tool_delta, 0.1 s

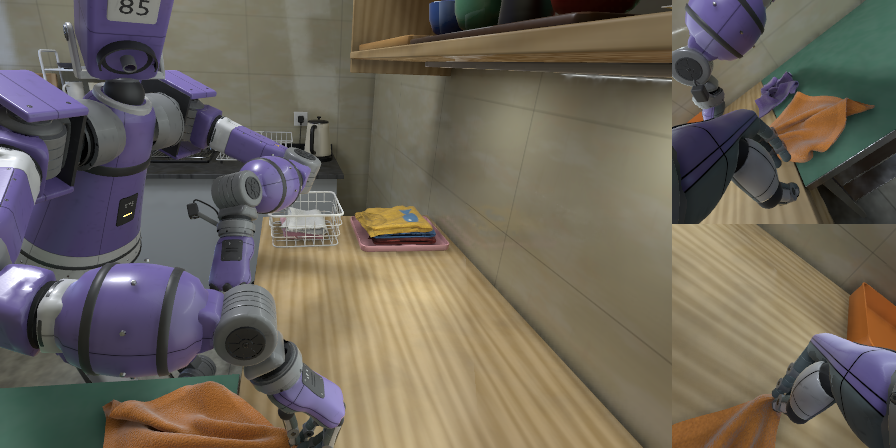R -28 484 385, -20 98 0, 98 20 10, 0, tips 15 37 124, 21 48 125, 4 46 124, -12 47 122. L -174 416 566, 0 100 -1, -11 1 99, 29, tips 15 -25 124, 21 -68 125, 4 -69 126, -13 -69 121. Base. Camera 528, 1 38 92, 100 -4 0

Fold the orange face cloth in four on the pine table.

R499507499500500500500t506539478i497476487m501488493r500500500 L497504499499500499501t500501500i500500500m499499500r500499501 B500500500
